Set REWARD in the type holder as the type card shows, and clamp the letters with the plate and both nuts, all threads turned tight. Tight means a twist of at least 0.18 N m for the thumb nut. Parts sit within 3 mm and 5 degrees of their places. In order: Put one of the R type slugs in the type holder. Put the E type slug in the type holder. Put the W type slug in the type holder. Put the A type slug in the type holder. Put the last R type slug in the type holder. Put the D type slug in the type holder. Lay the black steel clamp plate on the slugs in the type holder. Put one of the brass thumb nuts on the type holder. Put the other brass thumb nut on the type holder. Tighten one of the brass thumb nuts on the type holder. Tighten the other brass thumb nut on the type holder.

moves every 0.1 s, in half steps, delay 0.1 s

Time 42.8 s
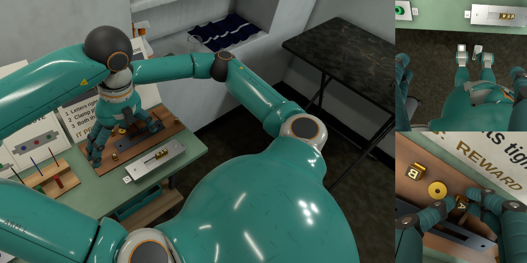C550 R457684411496599511524491597012t500485645i512514647m488514646e532623420 L472620340500600500577500564126t500575645i512426647m488426647e417587296

Ri500495500m500495500
Rt500499500i500495500m500500499
Ri500495500
Rt500503499i500498499m500496499
Rt500505499i500499499m500495499
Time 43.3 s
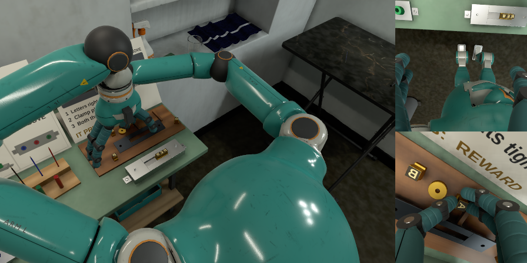C550 R457684411496599511524490597007t500486645i512507647m488513646e532623420 L472620340500600500577500564126t500575645i512426647m488426647e417587296

R502488499500498500500
R501464497498492501500i500500499m500495498
R511446481497474504500i500499499m500494498
R529446455494446505500e534470519
R546462434491426504500t500504498
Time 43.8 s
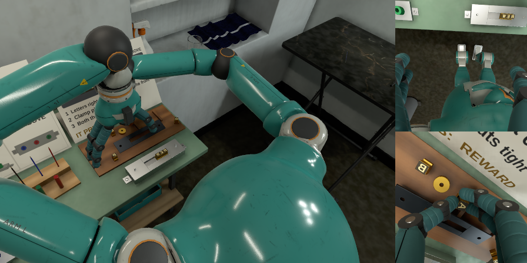C550 R458678409494599509515492598004t500488645i512505645m488512647e534620421 L471620340500600500577500564126t500575645i512426647m488426647e417587296

R551482425488414503500
R553496420487408502500
R553500420487408500500
R552502418488410497500
R552504418488414494500e495510498
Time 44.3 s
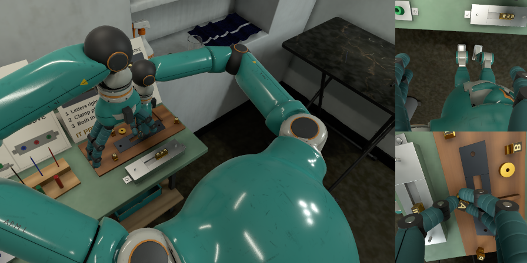C550 R471672388490599493441500581003t500488645i512505645m488512647e543620426 L472620340500600500577500564126t500575645i512426647m488426647e417587296

R543514428491430495500
R530526450494454496500
R517528474496476497500
R506516490
R502504499499498498500
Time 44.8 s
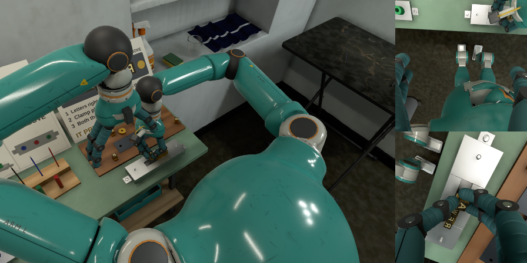C550 R481677373500599483408507539003t500488645i512505645m488512647e542625426 L472620340500600500577500564126t500575645i512426647m488426647e417587296

hold
hold
R501502502498500501500
R504504505499496503500
R507506505499494503500
